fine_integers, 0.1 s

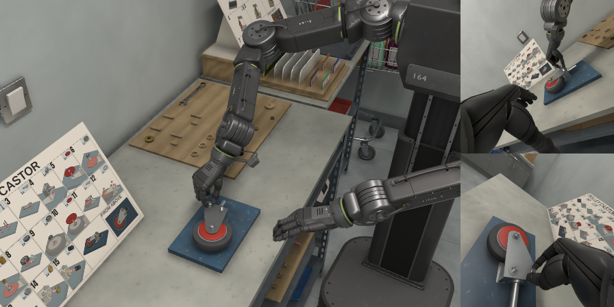R 556 -429 70, 0 0 -100, 94 -35 0, 2, tips 15 29 105, 13 49 106, 6 38 58, -8 34 53, -18 33 48. L 589 -168 116, 12 -27 -96, -41 87 -29, 81, tips 13 10 103, 18 -89 104, 3 -90 105, -11 -90 102, -24 -88 86. Base. Camera 1316 101 938, -68 -41 -61, -52 85 0
55559,-42890,6996,25838,17839,9,186,1454,2901,10487,1314,4908,10571,579,3786,5802,-835,3427,5300,-1843,3344,4790,58852,-16784,11641,-6617,29740,-4448,8060,1265,1040,10328,1773,-8906,10425,334,-8955,10524,-1054,-9009,10211,-2366,-8788,8574,0,0,0

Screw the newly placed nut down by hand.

55559,-42886,7008,25843,17835,8,509,1354,2601,10487,1314,5308,10571,578,3783,5730,-841,3435,5297,-1821,3341,4790,58845,-16772,11651,-6619,29738,-4449,8060,1263,1036,10330,1774,-8905,10425,334,-8955,10525,-1055,-9011,10210,-2367,-8788,8574,4,3,4
